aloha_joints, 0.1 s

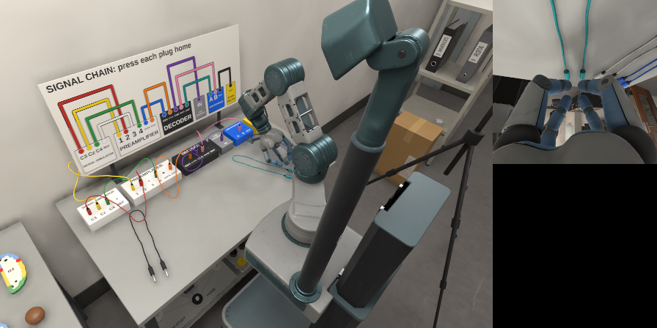R joints 52 -49 33 119 31 59 88, 346 -251 74, -56 -23 -79, -27 -86 44, 23, tips 0 -21 157, 21 0 157, 0 21 157, -21 0 157. Torso joints 595. Base. Camera -173 575 965, 48 -54 -70, -71 -70 6
[0.910, -0.851, 0.573, 2.077, 0.548, 1.032, 1.532, 0.15, 0.000, -0.021, 0.157, 0.021, 0.000, 0.157, 0.000, 0.021, 0.157, -0.021, 0.000, 0.157, 0.595, 0.000, 0.000, 0.000]

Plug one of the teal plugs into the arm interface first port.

[0.902, -0.872, 0.613, 2.154, 0.548, 1.000, 1.555, 0.15, 0.000, -0.021, 0.157, 0.020, 0.000, 0.157, 0.000, 0.021, 0.158, -0.021, 0.000, 0.157, 0.595, 0.000, 0.000, 0.000]
